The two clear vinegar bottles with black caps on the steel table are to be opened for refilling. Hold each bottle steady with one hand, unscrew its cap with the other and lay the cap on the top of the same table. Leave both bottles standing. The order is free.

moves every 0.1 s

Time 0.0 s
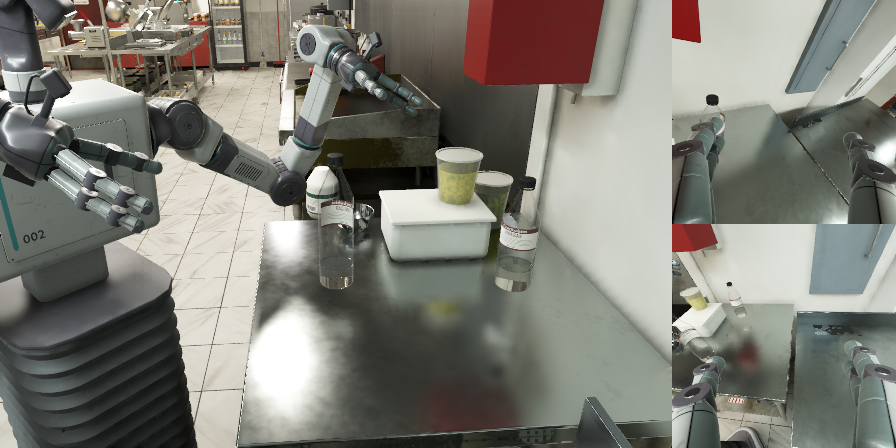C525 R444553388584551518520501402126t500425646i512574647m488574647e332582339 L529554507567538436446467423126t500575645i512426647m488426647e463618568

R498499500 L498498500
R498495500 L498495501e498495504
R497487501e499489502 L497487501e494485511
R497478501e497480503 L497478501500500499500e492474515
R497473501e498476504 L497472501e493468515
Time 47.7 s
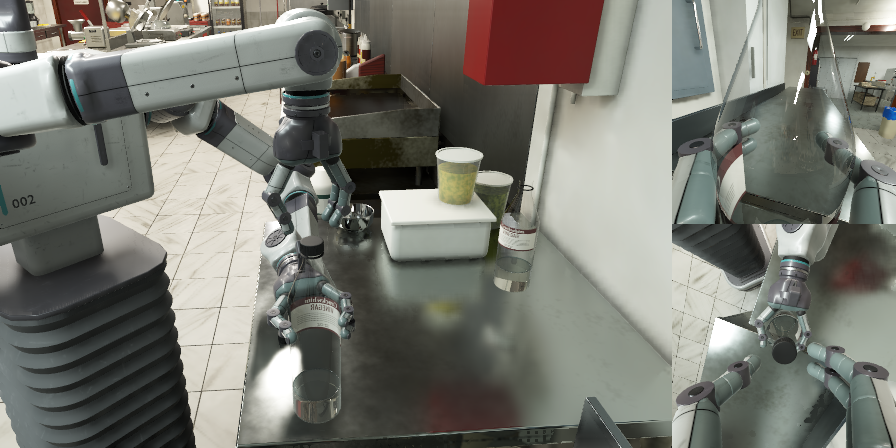C525 R490578415500600500588500547050t500466645i512533647m488533647e400532390 L492617406529505404404500471060t500542645i512467646m488463646e468606555

R499517499500511500500 Lt500495500i500498500m500505500
R498516500500506500500 Lt500495500m500505500
R498513500 Lt500495500m500505500
R498507500 Lt500495500m500505500
Lt500495500m500499500
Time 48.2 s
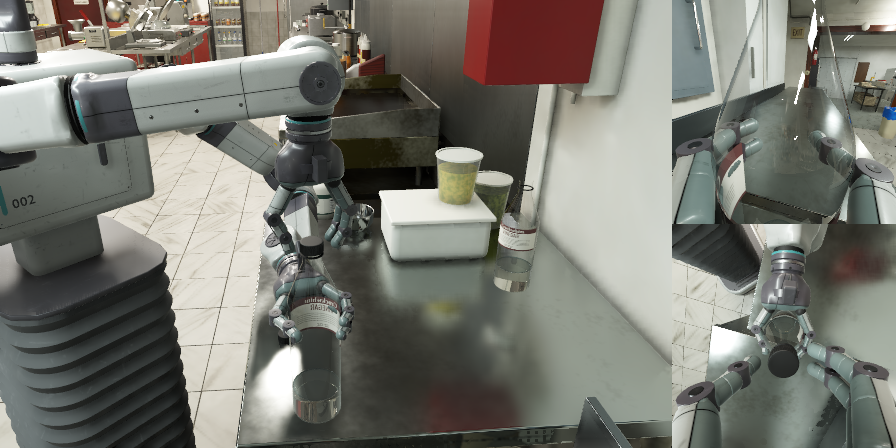C525 R490584415500600500592500540050t500466645i512533647m488533647e400535389 L492617406529505404404500471051t500536645i512465646m488469647e468606555

Lt500499500m500501500
Lt500489498i500509499m500509498
Lt500477493i500519496m500521495
Lt500468488i500526493m500526492
Li500519495
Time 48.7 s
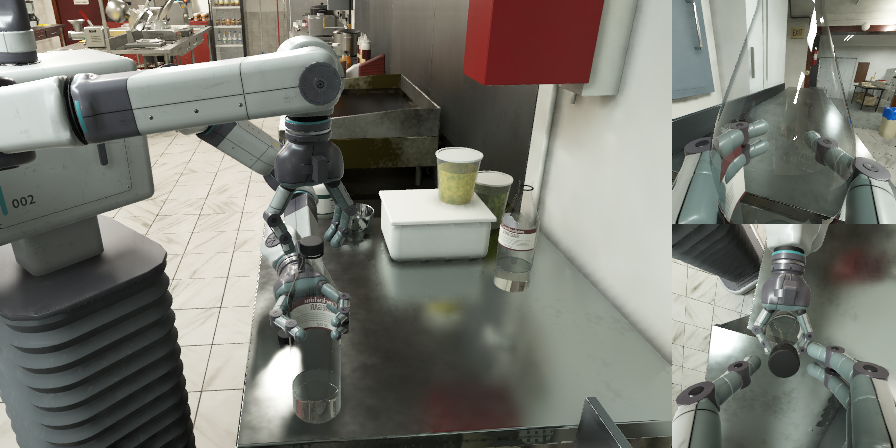C525 R490584415500600500592500540050t500466645i512533647m488533647e400535389 L492617406529505404404500471035t500529644i512477643m488477644e468606555

R498499500 Li500512498m500519495
L498500500t500473490i500510499m500518496
L498502500
hold
hold
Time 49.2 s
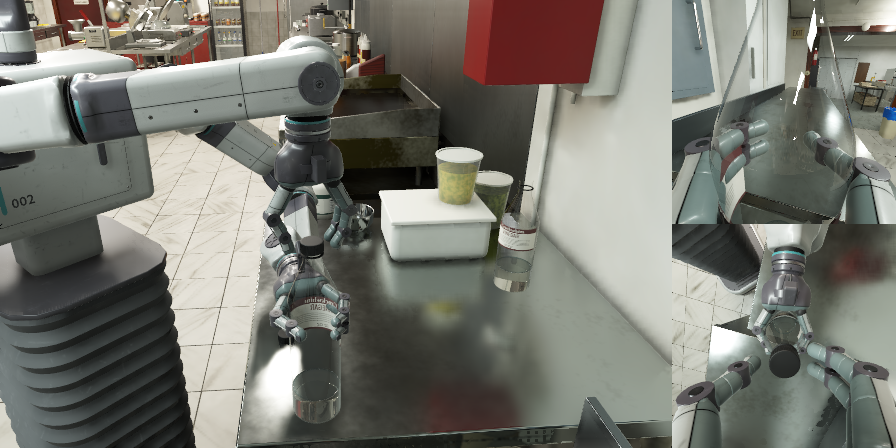C525 R490584415500600500592500540050t500466645i512533647m488533647e400536389 L492617406529505404404500471036t500529644i512476644m488477644e468607555

hold
hold
hold
hold
R499499499
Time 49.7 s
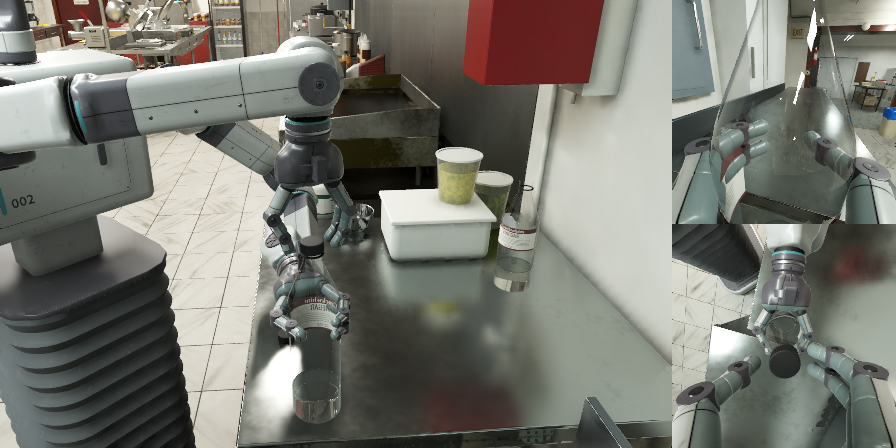C525 R490584415500600500592500540050t500466645i512533647m488533647e400536389 L492617406529505404404500471036t500529644i512476644m488477644e468607555

hold
hold
R499498500
hold
Rt500505500i500495500m500495500
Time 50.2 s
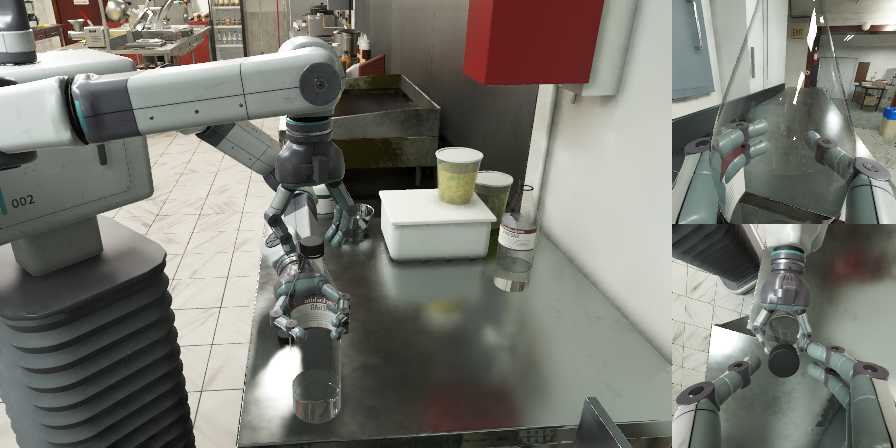C525 R490584415500600500592500540050t500466645i512533647m488533647e400536389 L492617406529505404404500471036t500529644i512476644m488477644e468607555

R498498501
Rt500505500i500495500m500495500
R498498501t500505500i500495500m500495500
Rt500505500i500495500m500495500
Rt500505500i500495500m500495500
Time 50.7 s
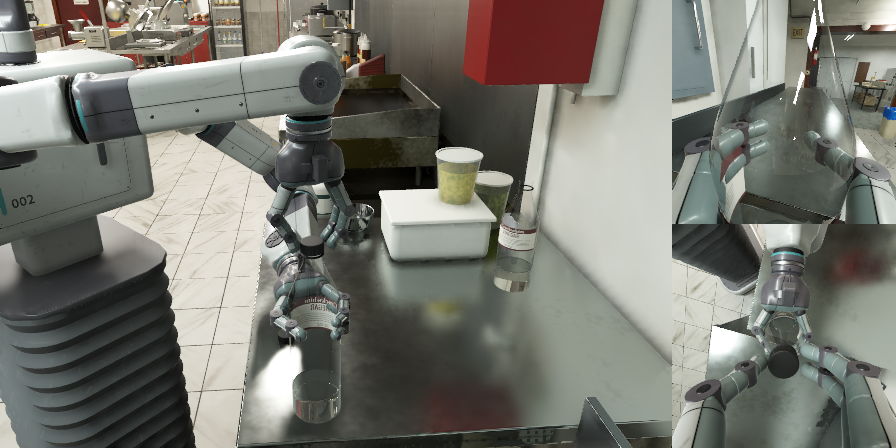C525 R490584416500600500592500540034t500474645i512525647m488525647e400536389 L492617406529505404404500471036t500529644i512476644m488477644e468607555

Rt500505500i500495500m500495500
Rt500499500i500495500m500495500
Rt500499500i500495500m500495500
Ri500495500m500495500
Ri500495500m500500499
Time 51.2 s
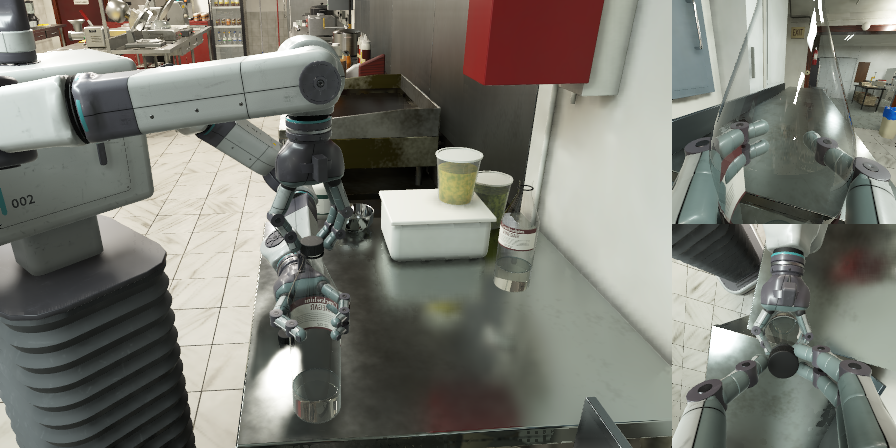C525 R490584416500600500592500540028t500474646i512519647m488520647e400536389 L492617406529505404404500471036t500529644i512476644m488477644e468607555

Ri500495500m500501500
Rt500506498i500496498m500494498
Rt500518494i500488495m500485495
Rt500520493i500486494m500484495
Rt500521492i500485494m500483494
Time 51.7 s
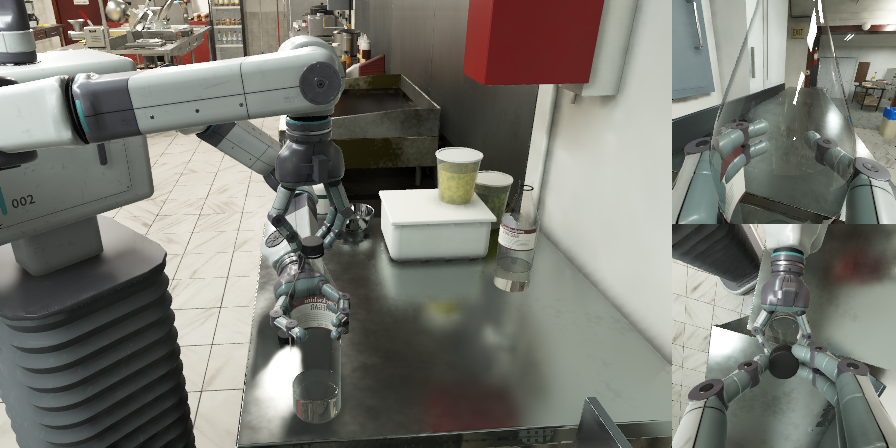C525 R490584416500600500592500540024t500477645i512516646m488519646e400536389 L492617406529505405404500471036t500529644i512476644m488477644e468607555

Rt500522491i500484493m500482493
Ri500484494
hold
hold
hold
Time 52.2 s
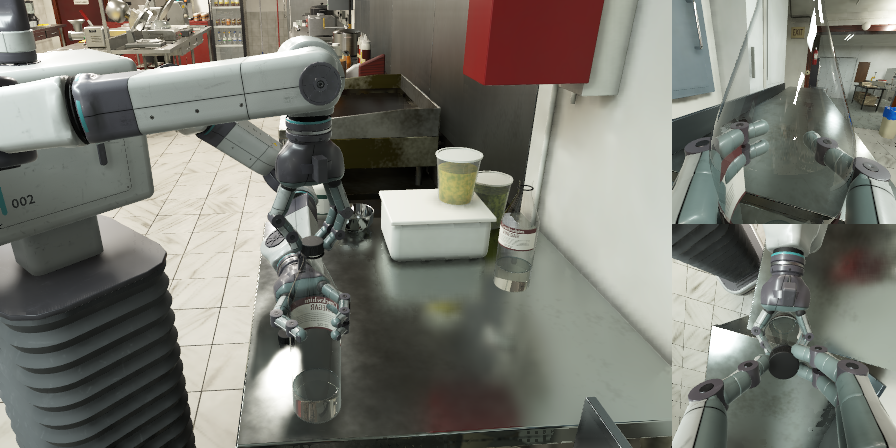C525 R490584416500600500592500540023t500477645i512516646m488519646e400536389 L492617406529505404404500471036t500529644i512476644m488477644e468607555

R498498500500495500500
R498498500500489500500
R498498500500485500500t500523490i500483493m500480492
R498497500500485500500t500526489i500481492m500478492
R497497501500485500500t500529486i500478490m500476490
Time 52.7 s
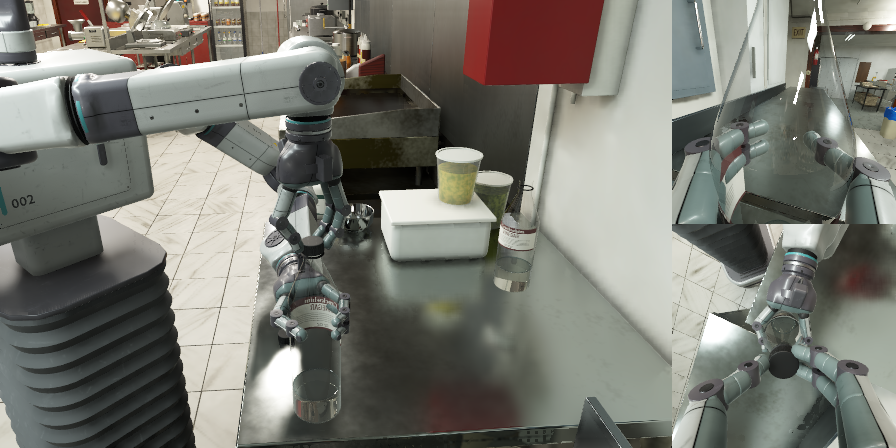C525 R490584415500600500583500555023t500477645i512516646m488519646e400536389 L492617406530505405405500470036t500529644i512476644m488477644e468606555

R497498501500485500500t500530485i500477489m500475489
R498498500500484500500i500478490m500474489 Lt500472489m500517496
R498497500500484500500t500529486
R498497500500483500500
R499497500500482500500
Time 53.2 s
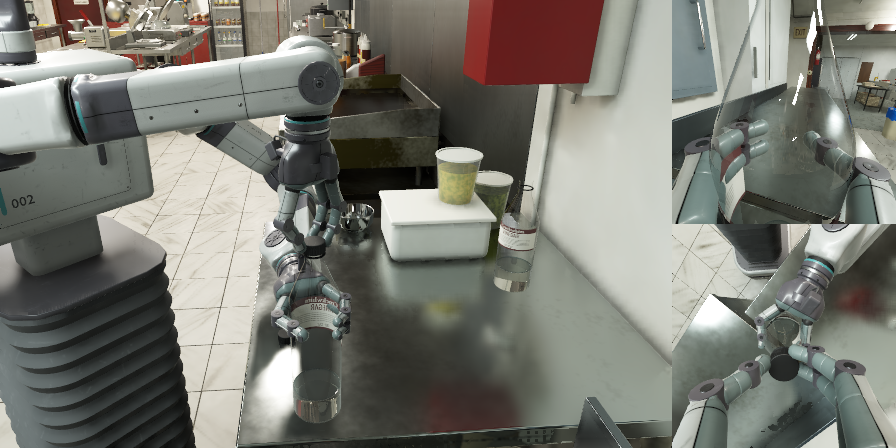C525 R490584416500600500565500576021t500478644i512513645m488520647e400536389 L493617406531505405405500469036t500529644i512476644m488477644e468606555

R499498499500480500500i500482492m500473488
R499498499500477500500
R498498498500472500500
R498497498500464500500
R498497498499455500500
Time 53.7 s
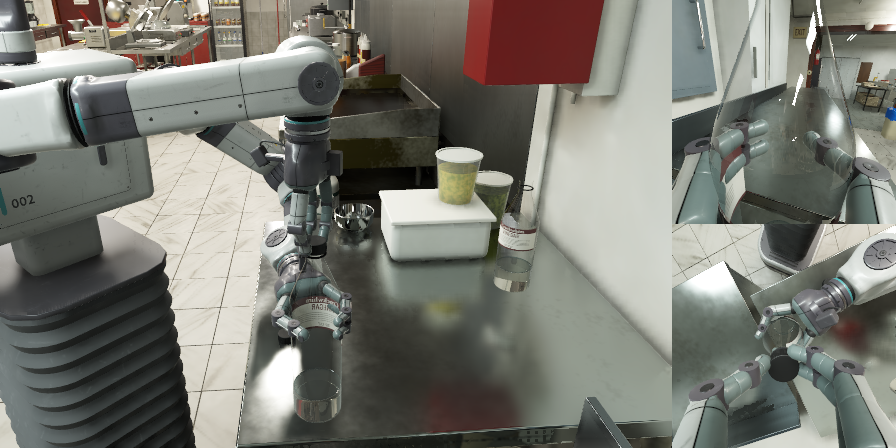C525 R490584415500600500521500598021t500478644i512512645m488520647e400536389 L493617406530505405405500470036t500529644i512476644m488477644e468606555

R499497498499448500500
R499497499500445500500
R499497499500444500500
R499497500500445500500
R499497500499444499500i500484493m500472487
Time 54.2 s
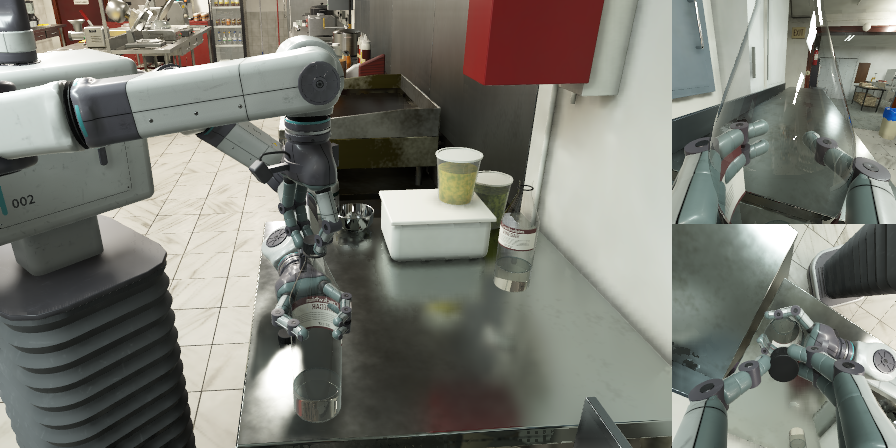C525 R490584414499600500432500573021t500478644i512512645m488520647e400537388 L493617406529505405404499471036t500529643i512476644m488476644e468607555

R499497501499445499500
R499497501500445499500
R500497502500445500500
R500497502500445500500
R499496502500444500500
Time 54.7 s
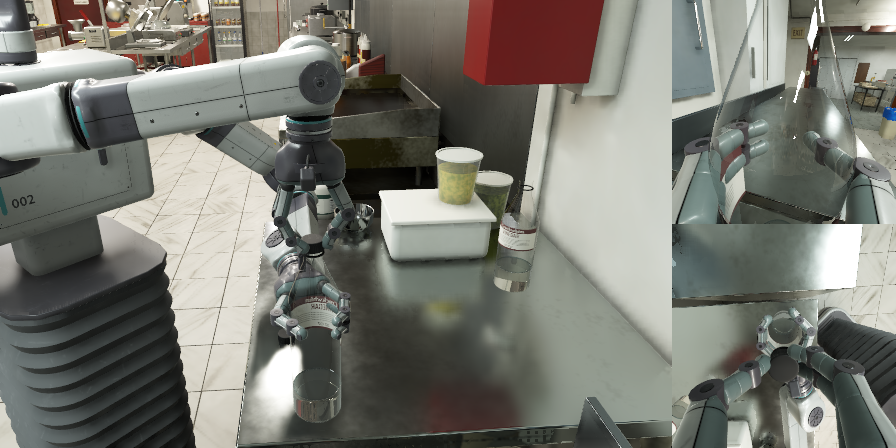C525 R490584414500600500400500494021t500478644i512512645m488520646e400537389 L492617406529505404404500471036t500529643i512476644m488476644e468607556

R498496502500445499500
R498497503500445499500
R498497503500445499500
R498497503500445500500
R498497502500445500500
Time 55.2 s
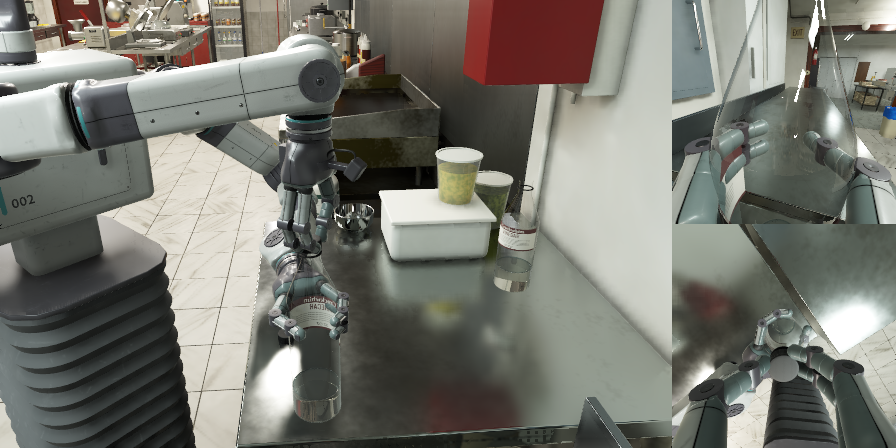C525 R490584415500600499457499410020t500478644i512512645m488520646e400538389 L492617406529505405404501471036t500529643i512476644m488477644e468606555

R498497502500446500500
R498497501501444500500
R497497501501444500500
R497497501500445500500
R497497500500444500500
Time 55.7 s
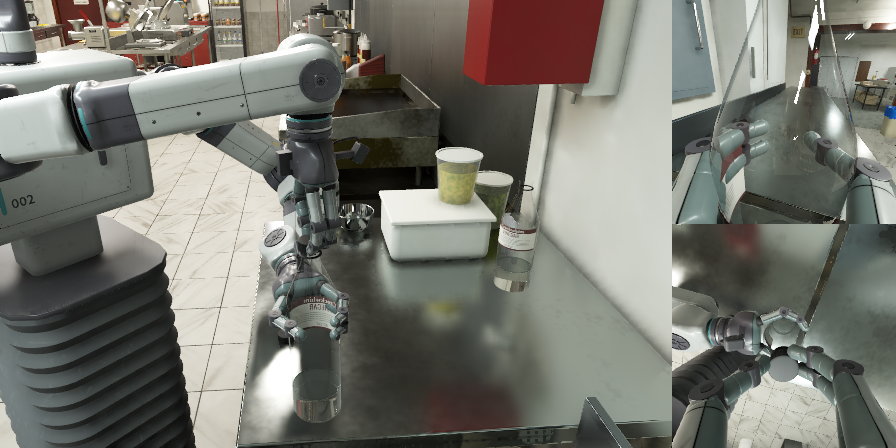C525 R491584415501600500543499410021t500478644i512512645m488520646e400538389 L492617406530505405405501470036t500529643i512476644m488477644e468606555

R497497500500445500500
R496497499500445500500i500485493
R496498499500446501500
R497499498500451501500
R498499498500460500500
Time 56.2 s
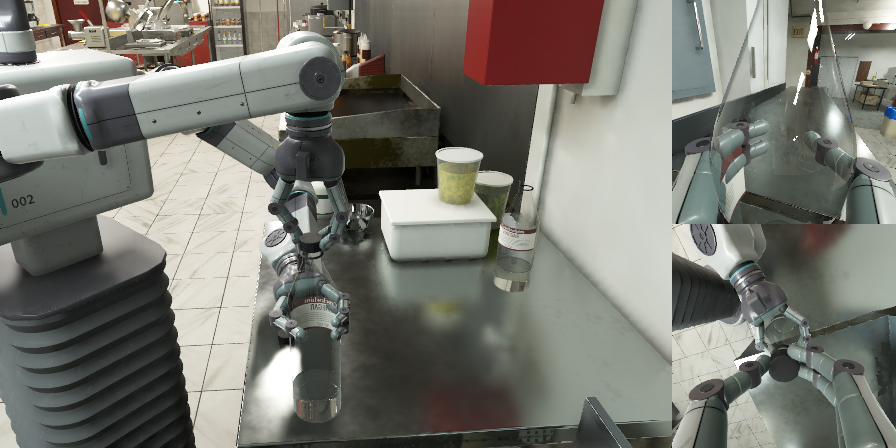C525 R490583416500600501599500489020t500479644i512512645m488520647e401538389 L492617406530505405405501470036t500529643i512476644m488477644e468606555

R498497498500475500500m500471486
R497494498
R498491498
R498489498
hold
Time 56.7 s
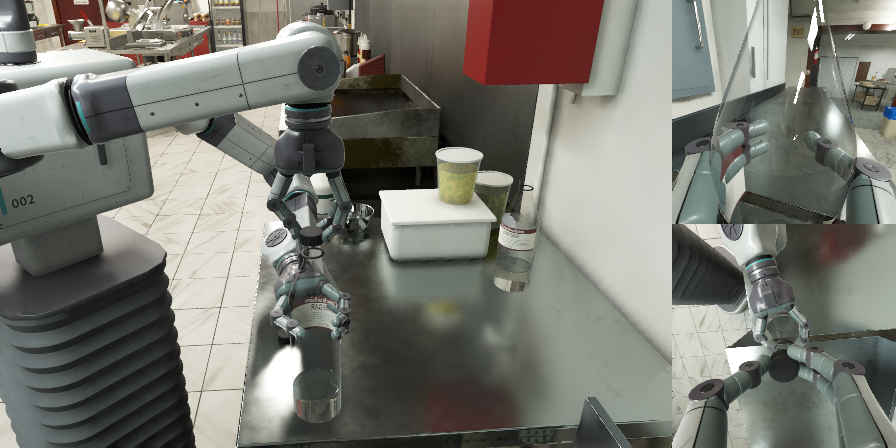C525 R490580415500600501600500504020t500479644i512512645m488520646e400537390 L493617406529505405404500471036t500529643i512476644m488477644e468606555

Rt500523490i500490496m500474488
Rt500519492i500493497m500477490
hold
R498498500
hold
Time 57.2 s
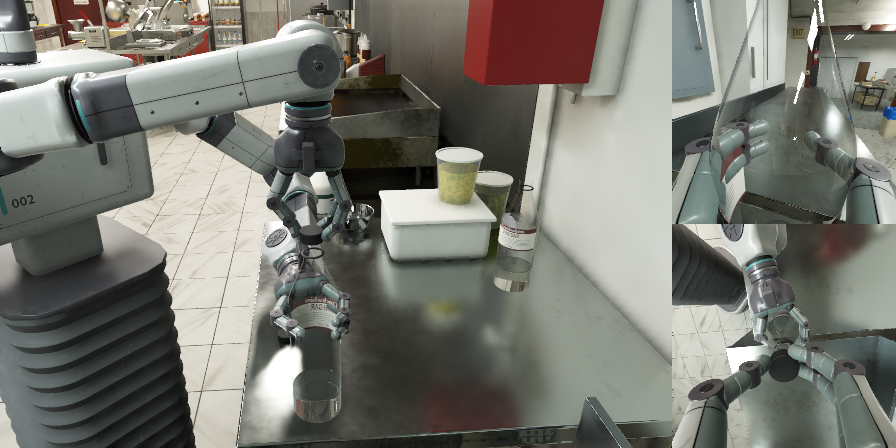C525 R490580415500600501600500503021t500478644i512512645m488520647e400537390 L493617406529505405404500471036t500529643i512476644m488477644e468606555

R498496500500501500500
R498491499500503500500
R498486499500507500500
R498482500500510500500
R498480501500512500500 L497498500m500516497
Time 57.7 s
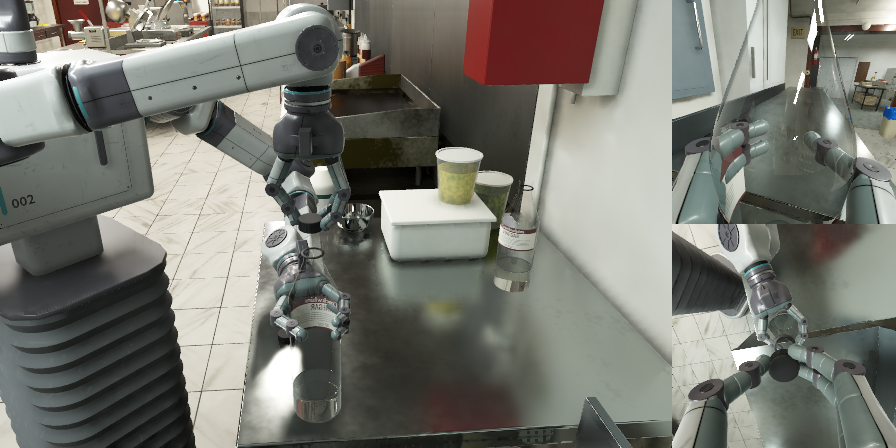C525 R490575415500600501600500494021t500478644i512512645m488520647e401535391 L493617406529505405404500471036t500529643i512476644m488477644e468606555

R498480500500512500500 L497492501
R498481500500511500500 L498484506
R498483500500508500500 L499477514
R496492501499505499500 L499480526
R495506501 L500487538
